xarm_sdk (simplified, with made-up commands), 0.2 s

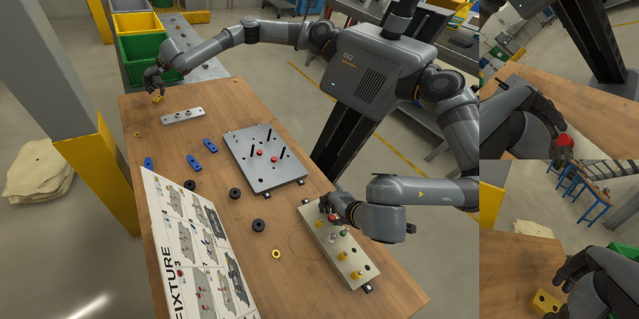R 643 -615 60, 0 0 -100, 53 -85 0, 39, tips 17 19 124, 26 74 125, 6 75 124, -15 75 121. L 496 251 45, 0 0 -100, 60 80 0, 20, tips 17 -29 124, 25 -66 124, 6 -65 125, -14 -65 121. Base. Camera 928 263 626, -45 -46 -76, -77 63 7
right.set_servo_cartesian([643.4, -614.7, 60.4, 179.9, -0.1, 31.8])
right.set_gripper_position(341)
right.move_thumb(16.9, 19.4, 123.7)
right.move_index(26.0, 74.2, 124.9)
right.move_middle(5.6, 74.7, 124.4)
right.move_ring(-15.1, 74.9, 121.2)
left.set_servo_cartesian([495.7, 251.2, 44.9, -179.9, 0.4, 143.0])
left.set_gripper_position(173)
left.move_thumb(16.9, -29.2, 123.9)
left.move_index(25.2, -65.8, 124.3)
left.move_middle(5.6, -64.8, 124.6)
left.move_ring(-14.2, -65.1, 120.9)
base.move(0.0, 0.0, 0.0)

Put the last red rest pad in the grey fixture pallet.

right.set_servo_cartesian([643.4, -614.7, 60.3, 179.9, -0.1, 31.8])
right.set_gripper_position(343)
right.move_thumb(16.9, 19.1, 123.7)
right.move_index(25.9, 74.8, 125.4)
right.move_middle(5.6, 74.8, 125.1)
right.move_ring(-15.3, 74.8, 121.2)
left.set_servo_cartesian([495.7, 251.1, 37.9, -180.0, 0.5, 143.0])
left.set_gripper_position(111)
left.move_thumb(16.9, -31.3, 123.5)
left.move_index(25.2, -61.9, 124.3)
left.move_middle(5.6, -59.9, 124.6)
left.move_ring(-14.2, -60.2, 120.9)
